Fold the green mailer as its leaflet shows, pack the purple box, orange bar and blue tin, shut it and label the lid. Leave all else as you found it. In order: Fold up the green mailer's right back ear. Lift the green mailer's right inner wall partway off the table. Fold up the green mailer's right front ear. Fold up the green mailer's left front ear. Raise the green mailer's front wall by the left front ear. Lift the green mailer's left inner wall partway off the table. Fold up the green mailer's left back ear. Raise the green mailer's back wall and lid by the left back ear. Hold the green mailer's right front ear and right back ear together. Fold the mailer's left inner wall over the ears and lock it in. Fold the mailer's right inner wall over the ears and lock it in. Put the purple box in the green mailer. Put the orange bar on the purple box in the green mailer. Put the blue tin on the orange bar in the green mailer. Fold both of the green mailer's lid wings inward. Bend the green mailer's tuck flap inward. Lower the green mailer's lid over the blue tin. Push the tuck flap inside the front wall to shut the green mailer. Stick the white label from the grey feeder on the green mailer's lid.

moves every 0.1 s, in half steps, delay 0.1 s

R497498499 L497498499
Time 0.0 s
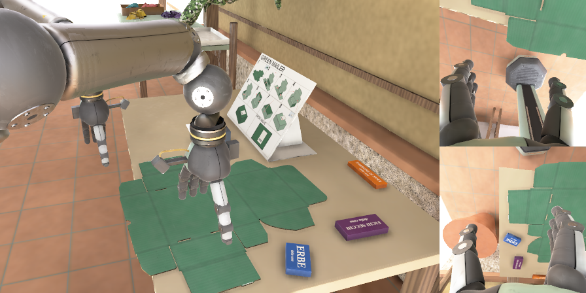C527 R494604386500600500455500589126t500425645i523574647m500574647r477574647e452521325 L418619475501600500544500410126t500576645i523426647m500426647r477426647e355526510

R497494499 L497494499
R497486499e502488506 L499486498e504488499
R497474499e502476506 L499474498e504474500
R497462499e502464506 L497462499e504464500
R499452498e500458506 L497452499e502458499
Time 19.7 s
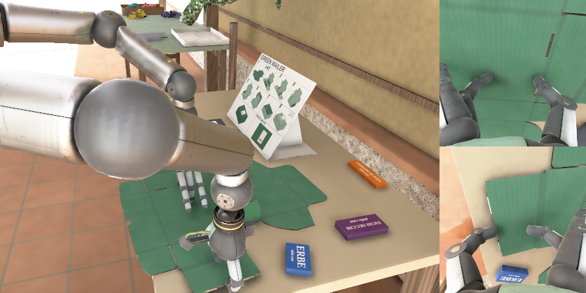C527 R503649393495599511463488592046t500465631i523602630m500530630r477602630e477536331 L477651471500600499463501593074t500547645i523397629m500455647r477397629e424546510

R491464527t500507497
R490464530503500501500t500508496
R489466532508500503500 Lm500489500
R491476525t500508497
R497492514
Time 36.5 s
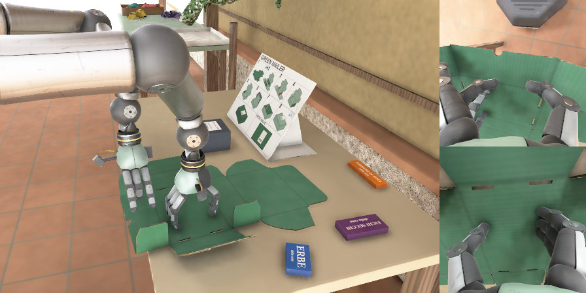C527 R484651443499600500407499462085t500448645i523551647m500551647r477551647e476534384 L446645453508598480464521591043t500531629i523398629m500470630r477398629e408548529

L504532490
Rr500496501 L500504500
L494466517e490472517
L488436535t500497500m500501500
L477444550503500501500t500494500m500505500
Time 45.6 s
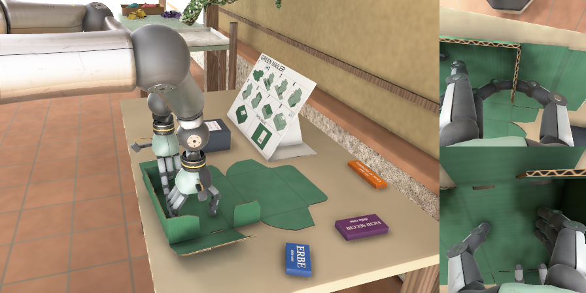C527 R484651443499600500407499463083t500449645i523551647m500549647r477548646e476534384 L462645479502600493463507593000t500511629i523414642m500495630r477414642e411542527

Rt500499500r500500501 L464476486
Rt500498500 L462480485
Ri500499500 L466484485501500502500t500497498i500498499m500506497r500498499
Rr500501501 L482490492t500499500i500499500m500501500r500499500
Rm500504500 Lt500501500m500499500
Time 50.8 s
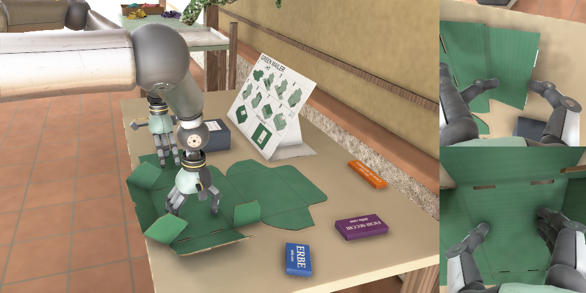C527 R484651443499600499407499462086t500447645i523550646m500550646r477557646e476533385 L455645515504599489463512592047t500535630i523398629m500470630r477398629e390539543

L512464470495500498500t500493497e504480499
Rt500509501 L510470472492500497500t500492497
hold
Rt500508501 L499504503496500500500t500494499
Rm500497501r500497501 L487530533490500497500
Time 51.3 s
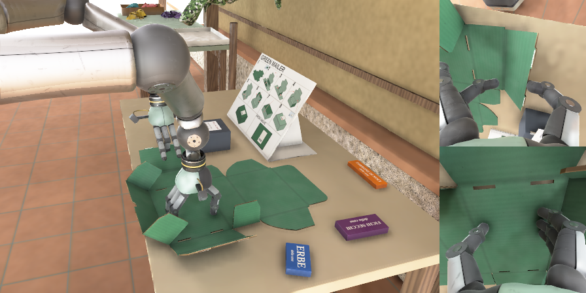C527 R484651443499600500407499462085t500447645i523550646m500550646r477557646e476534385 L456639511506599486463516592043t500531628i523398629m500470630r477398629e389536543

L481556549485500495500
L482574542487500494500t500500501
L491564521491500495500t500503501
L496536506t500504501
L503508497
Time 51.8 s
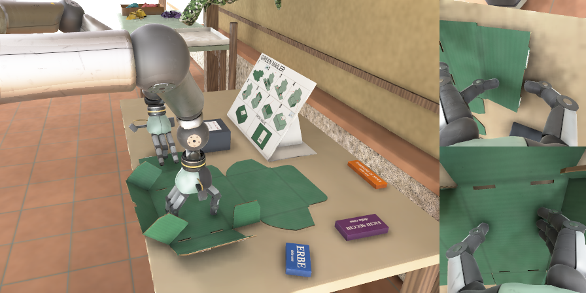C527 R484651443499600500407499462085t500447645i523550646m500550646r477557647e476534384 L453653519509597476464525590040t500528628i523398629m500470630r477398629e384544545

L507500484
L510496472t500502501
L515486462
L516468459503500501500e519482493
L516448464e517470495
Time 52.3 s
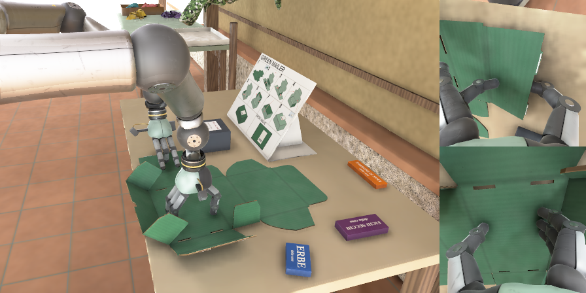C527 R484651443499600500407499462085t500447645i523550646m500550646r477557647e476534385 L455652513509597476464526590044t500532629i523398629m500470630r477398629e386543544

L516434464503500501500
L516432459t500499499
L518436454
L522446448
L524452441
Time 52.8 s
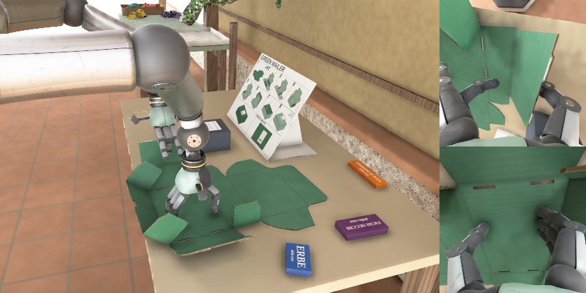C527 R484651443499600500407499462085t500447645i523550646m500550646r477557647e476534385 L459636504509597478464524590045t500533629i523398629m500470630r477398629e389537543

L526460436t500498500
L527468433
L529476428e548490468
L520482453t500498500e533486480
L496476512
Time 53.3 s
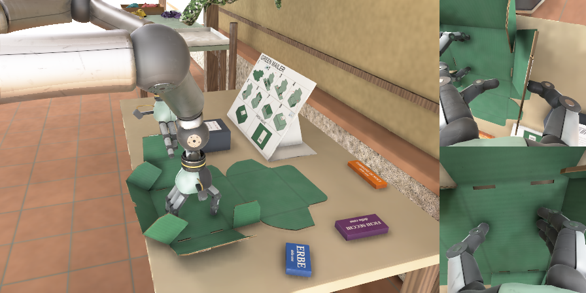C527 R484651443499600500407499462085t500447645i523550646m500550646r477557647e476534385 L466626487509597478464524590044t500532629i523398629m500470630r477398629e399533537

L478474565
L482484585500500500500
Rt500509500m500496500r500496500 L508498574503502503500
L552504550508500503500
L585506531510500504500t500500501
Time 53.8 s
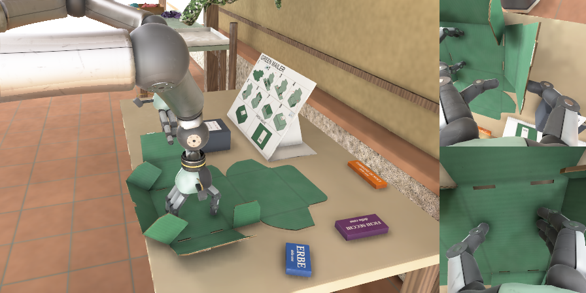C527 R484651443499600499407499462085t500447645i523550646m500550646r477556646e476534385 L466622502508597479464522591043t500531629i523398629m500470630r477398629e397530539

L598510524512500504500t500501500
Rt500507501i500497501m500498501r500497501 L591518522510500504500e587502427
Rt500506501i500498501r500497501 L575540520510500503500e577514422
Rt500505501m500498501 L555564515507500501500
Rr500498501 L526586507504500500500
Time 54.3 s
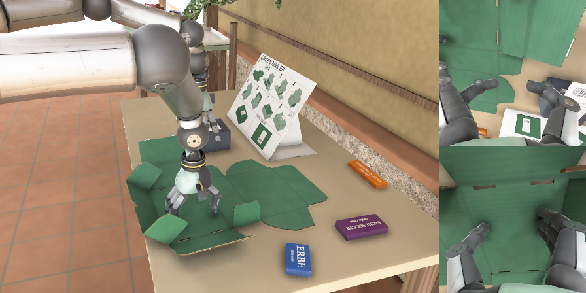C527 R484651443499600500407499462085t500447645i523550646m500550646r477557646e476534385 L487627508504599487463514592043t500532629i523398629m500470630r477398629e414531523

L507592501
L497590499
Rr500497501 L497578499
Rt500506501 L500564496
L500546496
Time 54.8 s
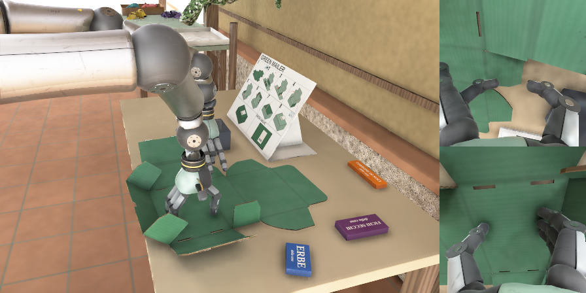C527 R484651443499600500407499462085t500447645i523550646m500550646r477557646e476534385 L491650509504599488463512592044t500532629i523398629m500470630r477398629e421545514

L501522497
hold
hold
L506502487t500501502
L511502478
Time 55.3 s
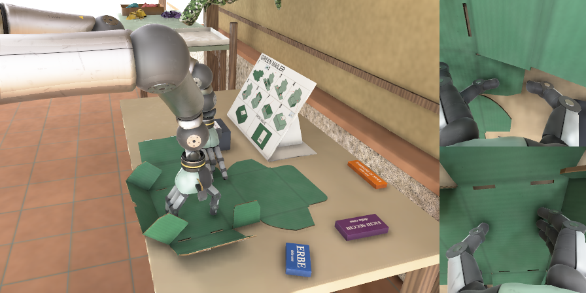C527 R484651443499600500407499462085t500447645i523550646m500550646r477557646e476534385 L491655508504599489463511592043t500531628i523398629m500470630r477398629e422549511

Ri500497501m500497501 L508502482t500501502
L503500490
L501492493
L500482496t500498501
L501474493
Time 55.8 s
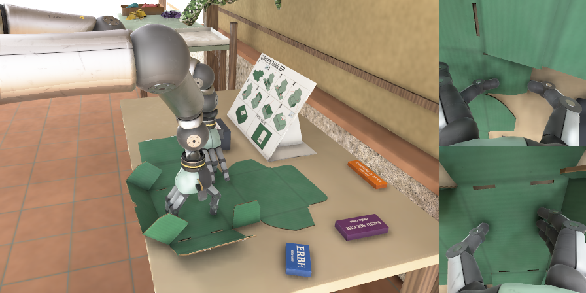C527 R484651443499600500407499462085t500447645i523550646m500550646r477557646e476534385 L492654506504599489463511592046t500534630i523398629m500470630r477398629e422548511

L503468490t500496500
L504466488t500496499
L506466483t500495498
L508464477497500499500t500494498
L510462470493502499500
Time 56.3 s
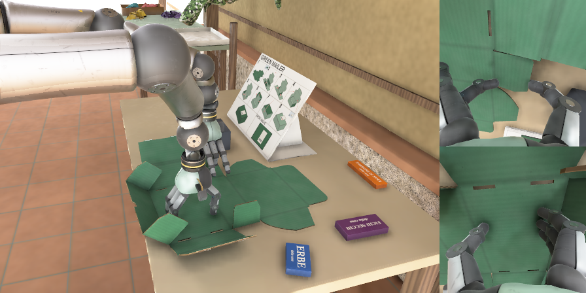C527 R484651443499600500407499462085t500447645i523550646m500550646r477557646e476534385 L493646504504599489463512592047t500535631i523398629m500470630r477398629e422543513

L514464464490502496500t500493497
L515468457488500496500
L519474451485500495500t500494498
L520480447483500494500
L520492447484500493500t500497501e503502497
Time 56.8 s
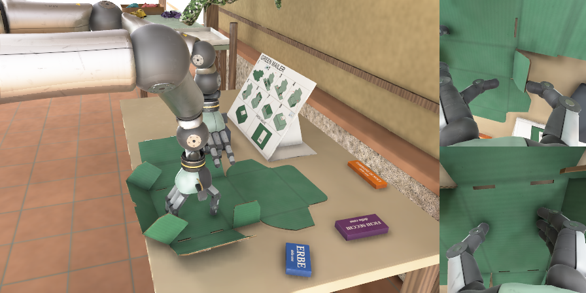C527 R484651443499600500407499462085t500447645i523550646m500550646r477556646e476534385 L496637496508598481464521591042t500530627i523398629m500470630r477398629e421540514

L520502447487500494500t500499502
L519516450495502498500t500501503
L518530452503502503500t500503503
L518544452510500504500t500504502
L516554455513500506500t500504501
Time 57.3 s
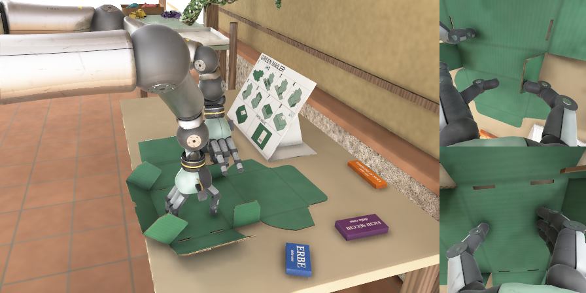C527 R484651443499600500407499462085t500447645i523550646m500550646r477556646e476534385 L502639482510596474465528589039t500527628i523398629m500470630r477398629e425543508

L512558465510500504500t500504501
L507554475
L504534488t500503501
L502506499
L493470516
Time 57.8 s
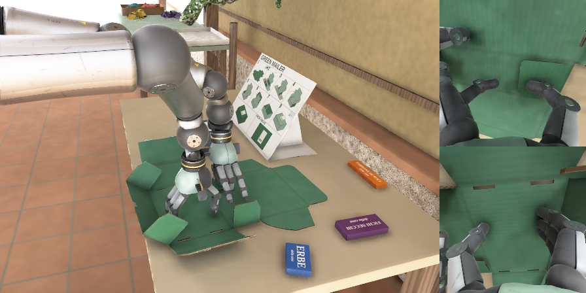C527 R484651443499600500407499462085t500447645i523550646m500550646r477556646e476534385 L504652474507598481464520591043t500532629i523398629m500470630r477398629e431551492

L486440536t500498500m500502500
L482442557503500501500t500493500m500505500
L480464564505500502500t500490499m500508500
L483488554509500505500t500489499m500510500
L488506541513500506500t500499499m500502499
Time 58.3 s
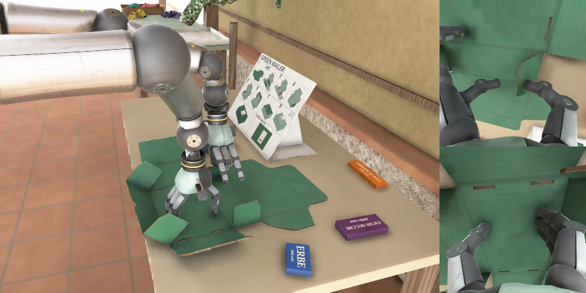C527 R484651443499600500407499462085t500447645i523550646m500550646r477556646e476534385 L501640487506598484464517592032t500526629i523398629m500476631r477398629e427543504

L488514530513500506500t500503500m500501500
L490514530513500506500t500501500m500502500
L493508520t500497500m500504501
Lt500495499
L498500501t500498499m500502499
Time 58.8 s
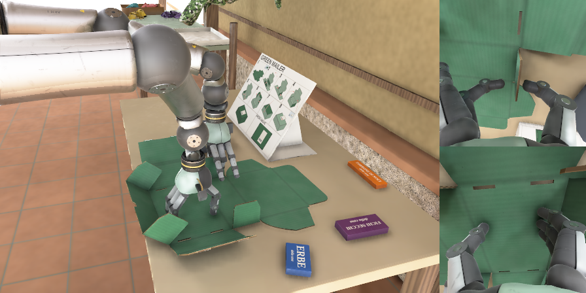C527 R484651443499600500407499462085t500447645i523550646m500550646r477556646e476534385 L498643494502600493463507593027t500525629i523398629m500480631r477398629e428543502

Lt500496498i500503502m500505497r500503502
Lt500498500i500499500m500501500r500499500
Lt500500501m500501500
Lt500498499i500502502m500504499r500502502
L497500499t500499501i500499500m500498501r500499500
Lt500499500m500498501
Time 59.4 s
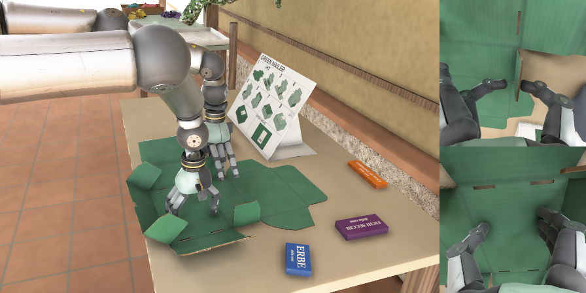C527 R484651443499600500407499462085t500447645i523550646m500550646r477556646e476534385 L498643494502600493463507593019t500521629i523398630m500484630r477398630e428543502

hold
hold
L496500501t500496500m500504500
L495500504t500495500m500505500
Lt500495500m500505500
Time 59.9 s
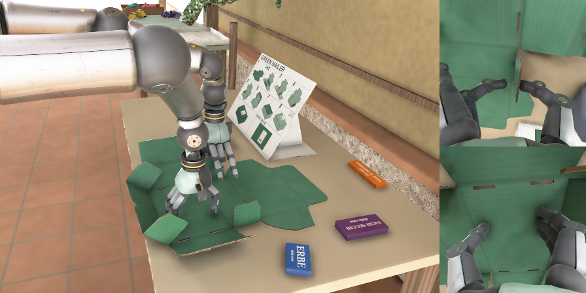C527 R484651443499600500407499462085t500447645i523550646m500550646r477556646e476534385 L498643495502600493463507593015t500518629i523398629m500485630r477398629e427543503

Lt500496500m500505500
Lt500497500m500505500
Lt500497500m500505500
Lt500496500m500505500
Lt500496500m500505500
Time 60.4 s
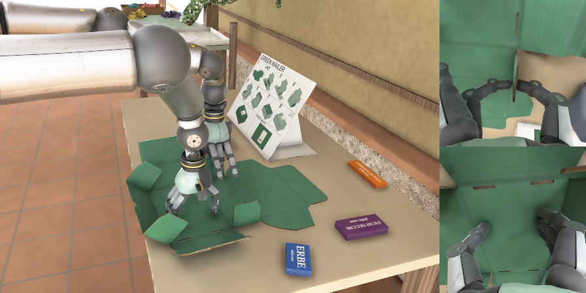C527 R484651443499600500407499462085t500447645i523550646m500550646r477556646e476534385 L498643495502600493463507593003t500513629i523398629m500492631r477398629e427543503

Lt500496500
L495500498t500499498m500503498
L482492492t500495496i500504504m500509494r500504504
L466484485t500492494i500506505m500515489r500506505e481476538
L456482481t500490494i500506505m500516489r500506505e479476545
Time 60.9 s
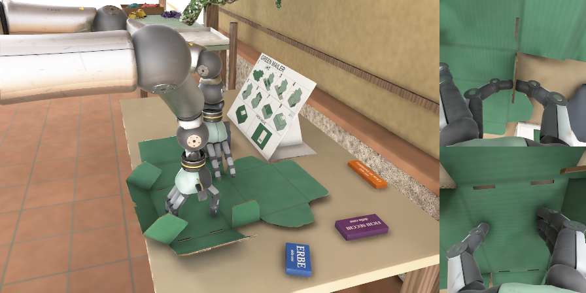C527 R484651443499600500407499462085t500447645i523550646m500550646r477557646e476534385 L495642494502600493463507593000t500511628i523399631m500495630r477399631e426542506

L451488481t500490494i500506505m500516489r500506505
L451494479i500506505r500506505
Rt500507501 L449502480501500502500i500507505r500507505
L449510480
L451516481
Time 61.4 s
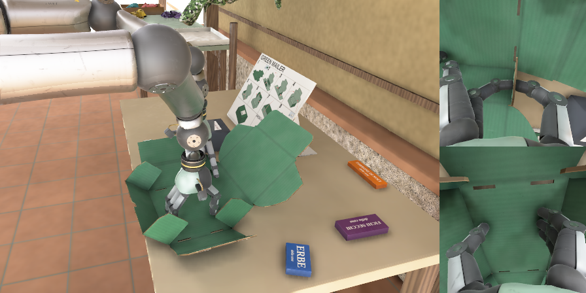C527 R484651443499600500407499462085t500447645i523550646m500550646r477557646e476534385 L484640489503600494463507593000t500511628i523409638m500495630r477409638e420538517

Rr500496501 L457522483i500504503r500504503
L459528484i500505503r500505503
L462532485
L469530487i500501500r500501500
L479524491i500501500r500501500
